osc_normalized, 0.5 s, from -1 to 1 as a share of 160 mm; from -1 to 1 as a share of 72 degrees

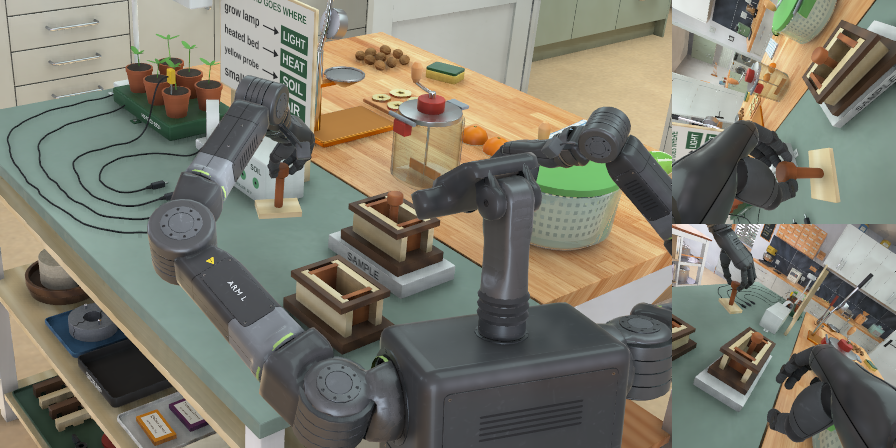R 492 -216 193, 18 25 -95, 89 38 27, 33, tips 15 23 124, 23 71 126, 6 71 125, -10 40 66, -21 39 60. L 675 129 189, 40 17 -90, -44 90 -3, 22, tips 14 -31 125, 22 -66 124, 3 -68 124, -12 -76 122, -27 -78 109. Base. Camera -887 557 947, 83 -29 -47, -30 -95 5

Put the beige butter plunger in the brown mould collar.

[0.001, 0.003, 0.000, 0.000, 0.000, 0.000, 0.30, 0.000, 0.000, 0.000, 0.000, 0.000, 0.000, 0.000, 0.000, 0.000, 0.000, 0.000, 0.000, 0.000, 0.000, 0.000, -0.660, -0.095, 0.241, 0.009, -0.034, -0.406, 0.85, 0.000, 0.000, 0.000, 0.000, 0.000, 0.000, 0.000, 0.000, 0.000, 0.000, 0.000, 0.000, 0.000, 0.000, 0.000, 0.000, 0.000, 0.000]
